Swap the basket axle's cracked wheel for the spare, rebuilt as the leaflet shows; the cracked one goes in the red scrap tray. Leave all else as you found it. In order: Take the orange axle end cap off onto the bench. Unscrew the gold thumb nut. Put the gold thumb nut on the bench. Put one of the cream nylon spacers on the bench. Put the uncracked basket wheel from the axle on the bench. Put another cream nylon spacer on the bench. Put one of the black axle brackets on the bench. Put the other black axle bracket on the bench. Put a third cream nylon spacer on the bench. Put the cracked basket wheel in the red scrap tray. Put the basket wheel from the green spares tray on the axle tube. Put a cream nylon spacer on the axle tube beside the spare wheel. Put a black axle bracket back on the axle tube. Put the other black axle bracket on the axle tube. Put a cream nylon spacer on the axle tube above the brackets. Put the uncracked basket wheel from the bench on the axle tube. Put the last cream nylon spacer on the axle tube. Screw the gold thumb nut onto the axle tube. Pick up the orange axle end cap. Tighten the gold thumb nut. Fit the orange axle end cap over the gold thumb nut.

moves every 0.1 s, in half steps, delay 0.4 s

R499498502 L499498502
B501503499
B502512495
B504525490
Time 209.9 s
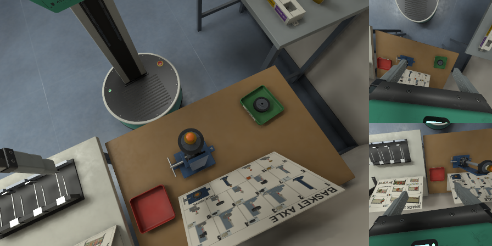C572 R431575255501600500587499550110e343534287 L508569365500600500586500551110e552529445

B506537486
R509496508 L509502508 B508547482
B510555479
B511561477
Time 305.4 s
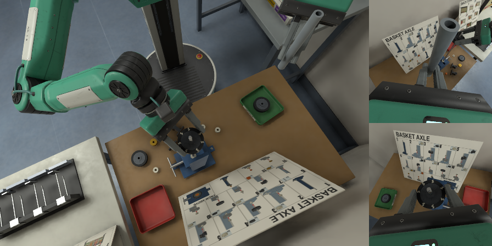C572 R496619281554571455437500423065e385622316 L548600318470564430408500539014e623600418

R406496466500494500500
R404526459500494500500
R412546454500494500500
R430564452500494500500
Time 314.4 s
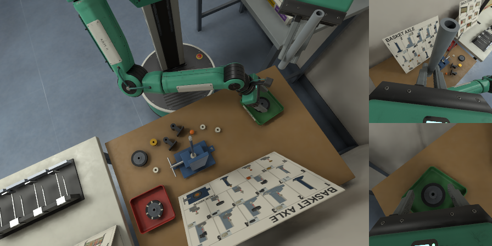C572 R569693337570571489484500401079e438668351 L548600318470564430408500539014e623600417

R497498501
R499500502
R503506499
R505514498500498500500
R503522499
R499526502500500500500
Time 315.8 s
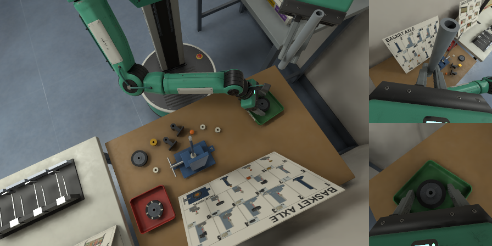C572 R570701336570571489485500401079e439669352 L548600318470564430408500539014e623600417

hold
R499490502
R499466502
R496436499
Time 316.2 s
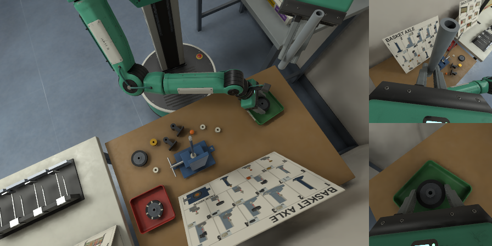C572 R570701336570571489485500401065e439669352 L548600318470564430408500539014e623600417

R483410494500502500500
R467398490500506500500
R448400486500510500500
R433406478500512500500
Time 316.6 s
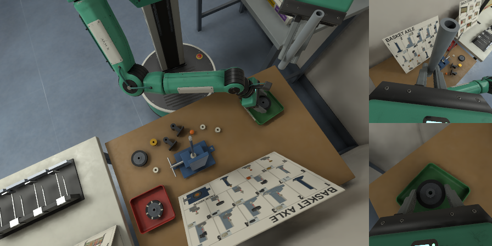C572 R570697336570571489485500401065e439669352 L548600318470564430408500539014e623600417

R427410478500514500500
R427414478500514500500
R425412477500514500500
R426412476500514500500
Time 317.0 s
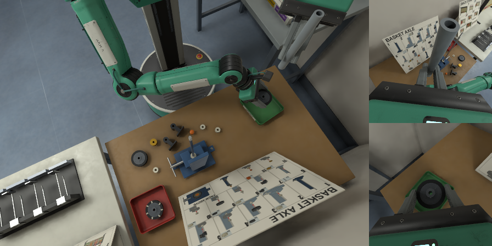C572 R562676333569571486480500402065e435665346 L548600318470564430408500539014e623600417

R425412477500514500500
R425412477500514500500
R425412477500514500500e480476474
R426412476500514500500
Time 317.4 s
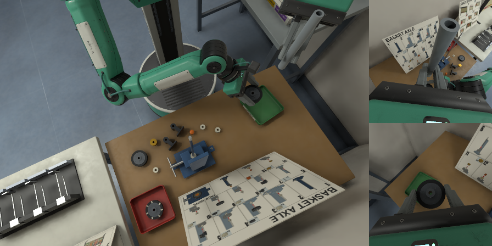C572 R545656328567571478469500405065e425662339 L548600318470564430408500539014e623600417

R426412476500514500500
R425412477499514502500e478454460
R425410477500514500500e459426443
R426412476500514500500e443408435
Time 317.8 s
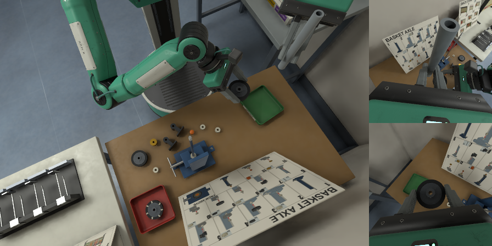C572 R529638323565570472460500408065e420656333 L548600318470564430408500539014e623600418

R422416470500514500500e437410445
R420424463500514500500e429420460
R419442448502514501500e426438476
R417462434500514500500e424466494
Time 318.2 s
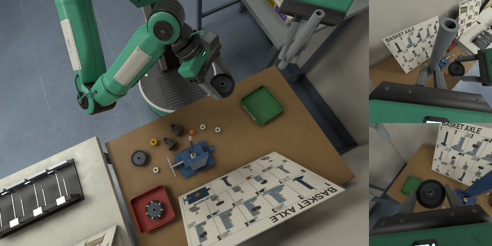C572 R516622318562570466452500412065e415648325 L548600318470564430408500539014e623600418

R420484420500512500500e425492509
R427500419500510500500
R442508430500508500500
R460508452
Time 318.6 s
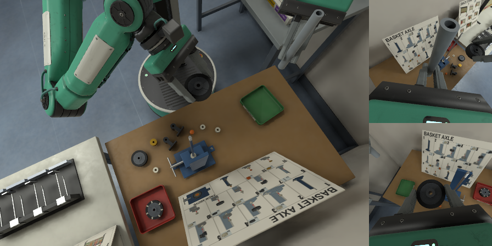C572 R497607306558571459442500418065e397629316 L548600318470564430408500539014e623600418

R479502475
hold
R499498502500502500500
hold
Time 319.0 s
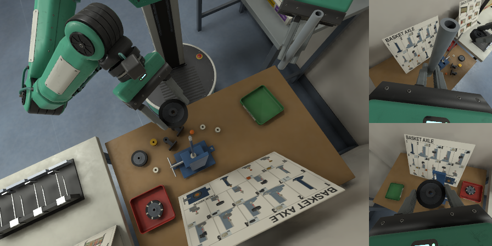C572 R485608291555571456438500422065e384630319 L548600318470564430408500539014e624600418

hold
hold
hold
R501498504
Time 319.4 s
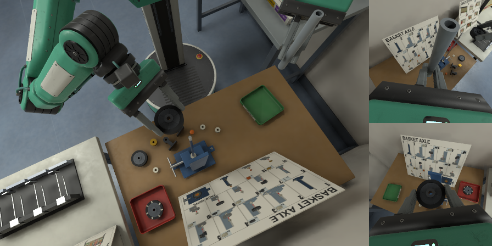C572 R485608290555571456437500422065e384630319 L548600318470564430408500539014e623600418

hold
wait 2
R512500491
R526502480
R537502473
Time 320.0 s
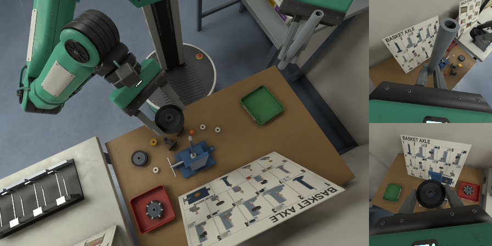C572 R485609290555571456437500422065e384630319 L548600318470564430408500539014e624600418

R541502470498500499500
R538502471
R530502475
R517504487
